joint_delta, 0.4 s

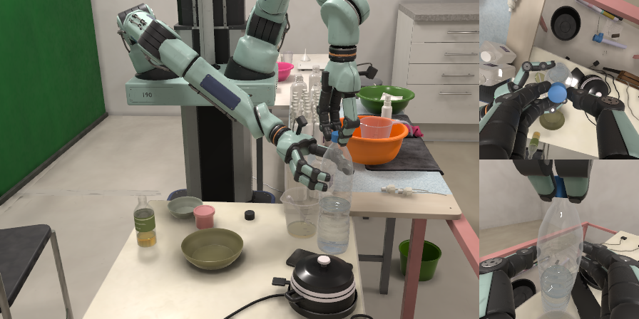R joints -21 93 29 71 9 -46 53, 682 422 205, 67 70 -26, 72 -69 1, 68, tips 0 -45 175, 15 46 178, -15 45 178. L joints -4 47 -33 67 -16 76 162, 690 426 313, 0 0 -100, 91 41 0, 20, tips 0 22 176, 15 -23 178, -15 -18 177. Torso joints 451. Camera 1835 326 737, -91 -11 -39, -11 99 -3

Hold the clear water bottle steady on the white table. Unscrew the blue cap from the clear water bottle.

R501500501501500500502485t500535491i500471494m500469493 L504492512507490494452502t500501500i500499501m500499500
